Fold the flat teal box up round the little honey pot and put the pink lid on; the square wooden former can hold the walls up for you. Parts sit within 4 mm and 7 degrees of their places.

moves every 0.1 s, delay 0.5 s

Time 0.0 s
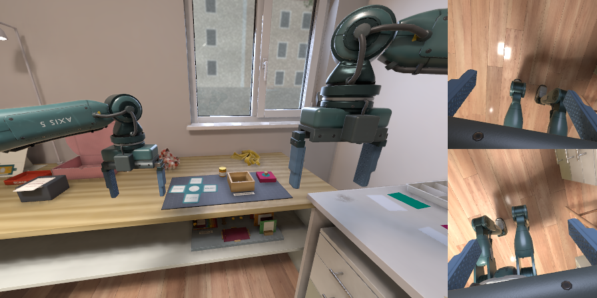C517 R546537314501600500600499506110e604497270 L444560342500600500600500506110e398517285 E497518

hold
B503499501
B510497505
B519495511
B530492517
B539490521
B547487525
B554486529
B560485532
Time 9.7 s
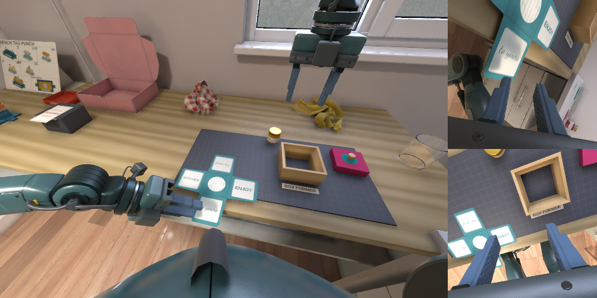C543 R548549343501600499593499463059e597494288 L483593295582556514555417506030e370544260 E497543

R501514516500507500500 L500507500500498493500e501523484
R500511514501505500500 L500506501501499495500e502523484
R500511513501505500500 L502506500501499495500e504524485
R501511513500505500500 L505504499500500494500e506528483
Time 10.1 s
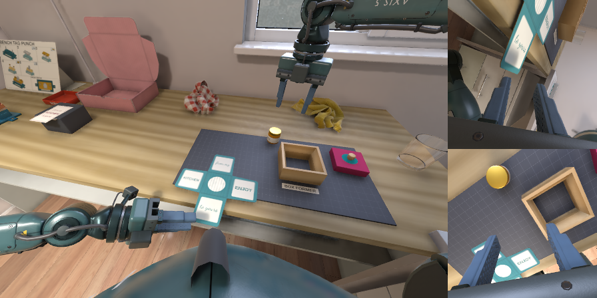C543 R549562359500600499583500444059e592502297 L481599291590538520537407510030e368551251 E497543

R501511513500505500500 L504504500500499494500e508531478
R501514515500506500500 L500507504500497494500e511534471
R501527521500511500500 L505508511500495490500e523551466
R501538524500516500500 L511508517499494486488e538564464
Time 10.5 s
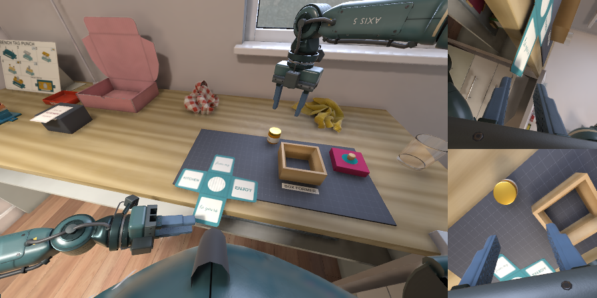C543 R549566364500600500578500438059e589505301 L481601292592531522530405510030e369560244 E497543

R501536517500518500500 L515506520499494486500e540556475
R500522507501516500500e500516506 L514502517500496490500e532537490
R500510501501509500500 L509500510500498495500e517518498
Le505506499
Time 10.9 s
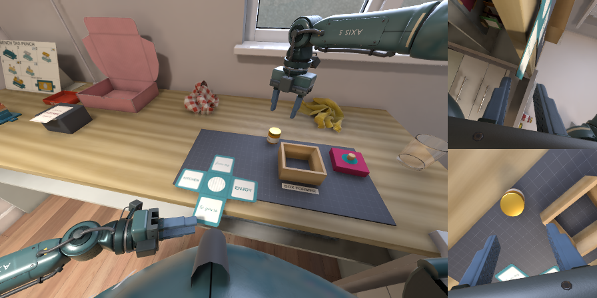C543 R550574371500600500571500430059e584510306 L483603293595520525518402510030e375577233 E497543

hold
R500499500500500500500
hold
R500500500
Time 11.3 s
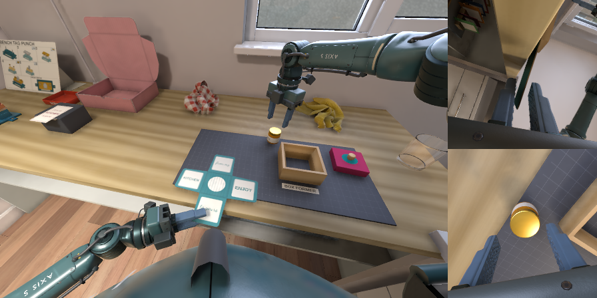C543 R550584376500600500555500416059e582517309 L489605300595506530503401512018e388594226 E497543

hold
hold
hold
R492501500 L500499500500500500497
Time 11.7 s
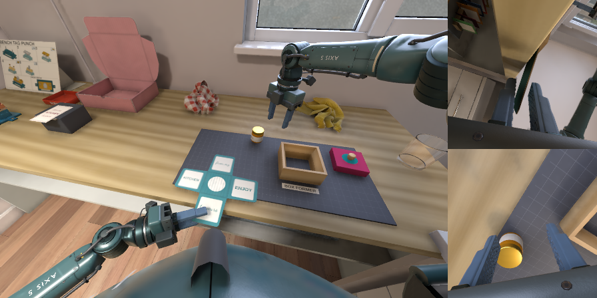C543 R550584376500600500554500416059e582517309 L489605300595506531503401512018e388594226 E497543

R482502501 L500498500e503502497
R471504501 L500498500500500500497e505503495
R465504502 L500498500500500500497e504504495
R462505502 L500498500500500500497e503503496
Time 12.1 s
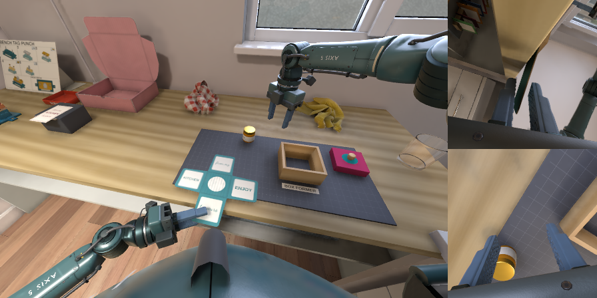C543 R550584376500600500554500416059e582517309 L489605300595506531503401512018e388594226 E497543

R463505502 L500498500500500500497e504503496
R471503501 L500498500e504503496
R481504500 L500498500500500500497e504503497
R491515500 L500498500
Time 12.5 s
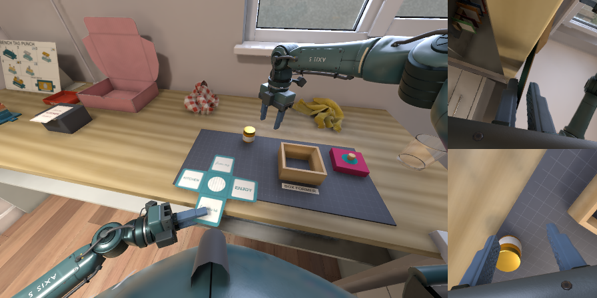C543 R539586376500600500555500416059e575518312 L489604300595506531503401512012e389595225 E497543

R497526501 L500498500
R500528501 L500499500
R501523500 L500498500
R500512500
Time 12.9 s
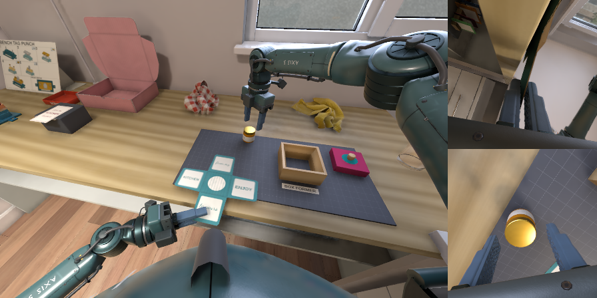C543 R527587377500600500554500416059e565521314 L489603300595506531503401512001e391596224 E497543

hold
R500500500
R500500500500500500497
hold
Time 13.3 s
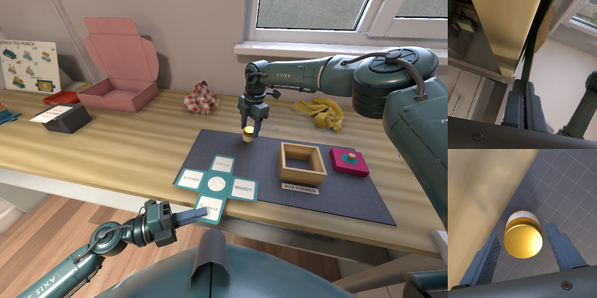C543 R526599377500600500555500416059e564526315 L489602300595506531503401512001e391596224 E497543

R500500500500500500497
hold
R500500500500500500497
hold
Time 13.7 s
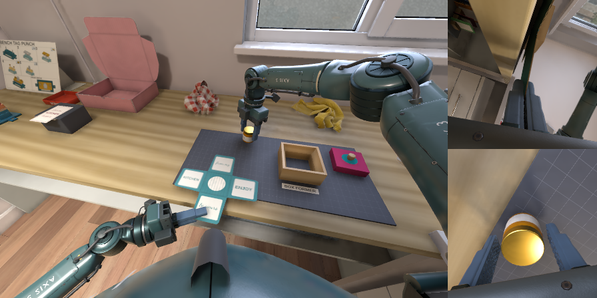C543 R526599377500600500554500416056e564527315 L489602300595506531503401512001e391596224 E497543

R500500500500500500497
hold
R500500500500500500497
hold
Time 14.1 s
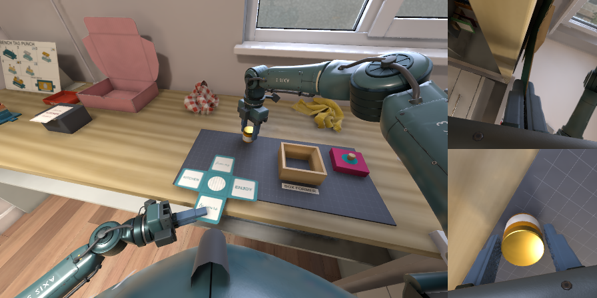C543 R526599377500600500555500416050e564527315 L489602300595506531503401512001e391596224 E497543

R500500500500500500497
hold
R500500500500500500497
R500500500500500500497
R500500500500500500497
R500500500500500500497
R500500500500500500497
R500498500500500500497
R500489500500500500497 L500497500
R500477500500500500497 L500493501
R500463500500500500497 L500486502
R501455499500500500497 L501480503
R507452493500500500497 L502472504
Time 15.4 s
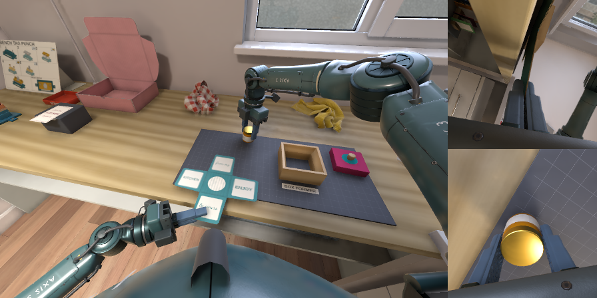C543 R526599377500600500555500416046e564527315 L489602300595506531503401512001e391596224 E497543

R514458486500500500497 L505467505
R525473476500500500497e535474484 L519469508
R533488469500500500497e545478479 L535476511
R537495465499500500497e548484476 L546485511
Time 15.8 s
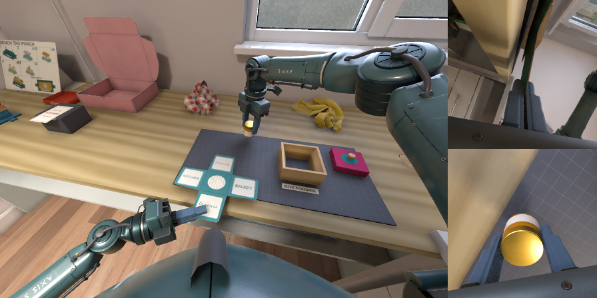C543 R526585377500600500554500416046e565520314 L489597301595506531503401512001e388594226 E497543

R536497465499500500497 L549493510
R536497464500500500497 L550498510500499499500
R537498464500500500497 L551500511
R537498464499500500497 L552500511
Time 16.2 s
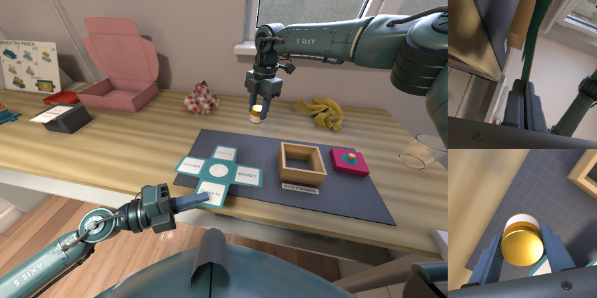C543 R536572368500600501554501416046e579509307 L497584304595507531503401512001e387593241 E497543

R535498466e539509471 L551499511
R527498475e530511477 L551499511
R517499485 L551501510
R507500493500500499500 L550506510
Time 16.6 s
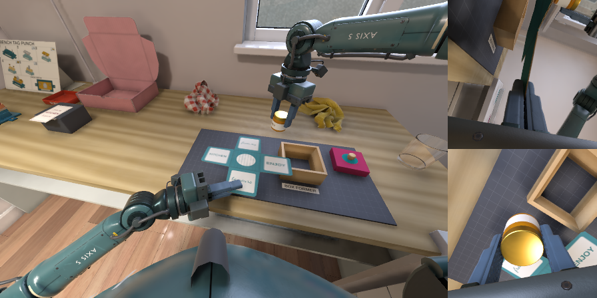C543 R551571352500600501554501416046e599506295 L518582309595506531502401511001e408606252 E497543

R502500498 L546510510499499500500
L535512507
L522510504e520500499
L508506503e509500498
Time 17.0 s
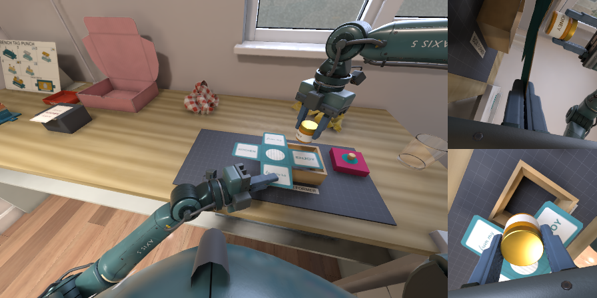C543 R561571342499600500555500416046e612509285 L538582313595506531502401511001e432612259 E497543

L502503501
hold
hold
R500500500500500500490 L499505501504500500500
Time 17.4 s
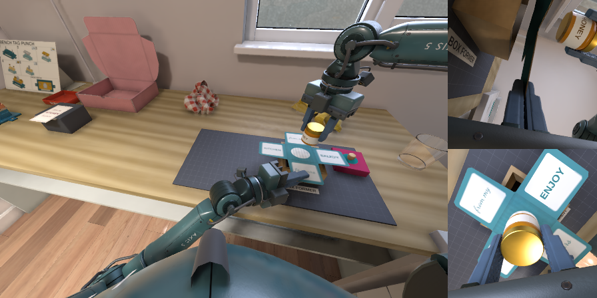C543 R563571340500600500554500416046e612509285 L556586316595506532502401512001e446611261 E497543

L498509501507500499540
L498508501505500499540
L500503501502500499540
L500500500500500500539
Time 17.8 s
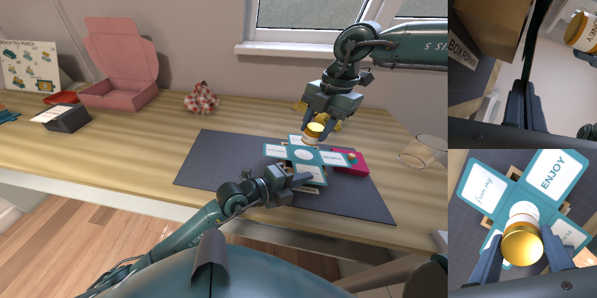C543 R563571340500600500555500416046e612509285 L557587316595506532502401512001e447612261 E497543

hold
L500500500
hold
hold
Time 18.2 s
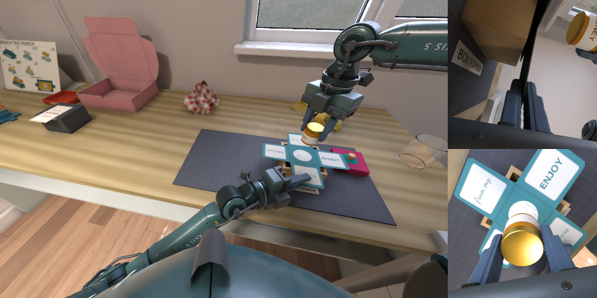C543 R563571340500600500555500416045e612509285 L556589317595502532501400505019e443611262 E497543

R500502500 L497500497
R500512499 L484500483
R500523499 L468500469
R499528499 L456500467
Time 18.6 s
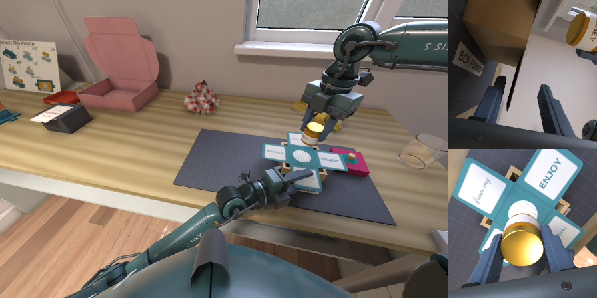C543 R563571340500600500555500416045e612509285 L556589317595503532501400506049e443611262 E497543

R499526500 L454500475
R499517500 L470500486
hold
hold
